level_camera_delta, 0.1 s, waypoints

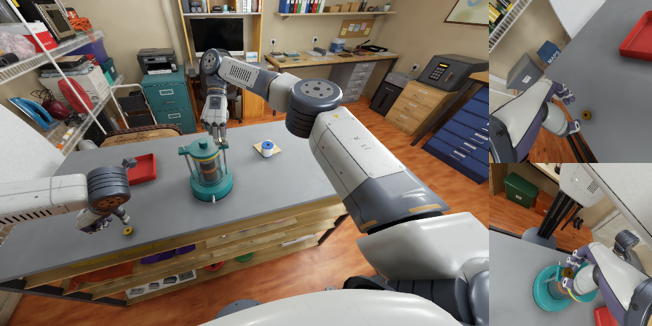R -75 338 450, 0 100 -1, -8 -1 -100, 17, tips 17 31 124, 23 63 125, 5 62 125, -10 43 56, -22 42 51. L -395 480 225, 0 100 0, 100 0 0, 40, tips 15 -19 124, 23 -74 125, 6 -75 125, -10 -40 66, -21 -39 60. Base. Camera 567, 0 71 70, 100 0 0

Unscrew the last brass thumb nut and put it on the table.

R501500501501492499485t500525490i498485495m501489496r500499500l501499501 L500501500500501500501t500501500i500500499m500499500r500500500l501500499 B500500500
